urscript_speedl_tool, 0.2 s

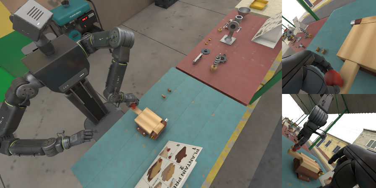R -335 749 232, 63 74 23, 70 -67 25, 37, tips 13 5 105, 13 73 106, 5 37 62, -8 34 56, -18 33 50. L -128 806 435, 1 100 1, -93 1 -37, 28, tips 13 -19 104, 19 -60 105, 5 -60 105, -8 -34 51, -18 -33 46. Base. Camera 923, -8 84 54, 100 9 0

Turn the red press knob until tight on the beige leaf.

speedl(in_tool([0.000, -0.001, -0.002, 0.00, 0.00, 0.00]), a=5) # right
rq_move(138) # right
set_thumb([0.000, 0.000, 0.000]) # right
set_index([0.000, 0.000, 0.000]) # right
set_middle([0.000, 0.000, 0.000]) # right
set_ring([0.000, 0.000, 0.000]) # right
set_little([0.000, 0.000, 0.000]) # right
speedl(in_tool([-0.001, 0.002, 0.000, -0.04, -0.01, 1.99]), a=5) # left
rq_move(213) # left
set_thumb([0.000, 0.000, 0.000]) # left
set_index([0.000, 0.000, 0.000]) # left
set_middle([0.000, 0.000, 0.000]) # left
set_ring([0.000, 0.000, -0.006]) # left
set_little([0.000, 0.000, -0.005]) # left
set_base([0.000, 0.000, 0.00])
